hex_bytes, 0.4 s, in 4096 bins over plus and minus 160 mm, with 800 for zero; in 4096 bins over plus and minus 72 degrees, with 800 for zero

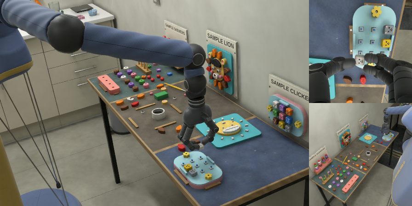R 75 851 1293, -1 100 1, -92 -1 -40, 17, tips 0 -22 159, 15 17 160, -15 17 161. Base. Camera 1735, -5 45 89, 99 11 0

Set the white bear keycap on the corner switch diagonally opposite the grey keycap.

8208088258018057F0FBD800800800800800800800800800800800800
